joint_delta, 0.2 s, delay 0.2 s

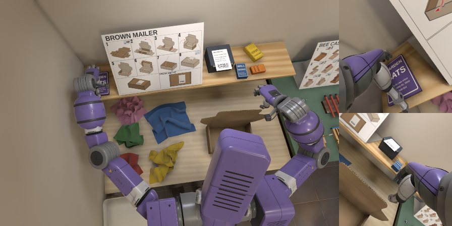R joints 87 64 -19 121 69 -101 28, 479 -304 350, 8 -8 -99, 99 13 7, 44, tips 15 17 124, 21 76 125, 4 76 126, -13 76 122. L joints 116 44 -56 46 62 -73 -4, 692 442 295, 1 9 -100, -100 -3 -1, 96, tips 15 31 111, 21 -125 112, 4 -125 113, -13 -125 109. Torso joints 393. Base. Camera 180 142 1216, 32 -3 -95, -13 -99 -1

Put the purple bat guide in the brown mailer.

R500500500500500500500501t500501500i500500500m500500500 L485505502511498509509500t500498501i500504503m500502502r500502502
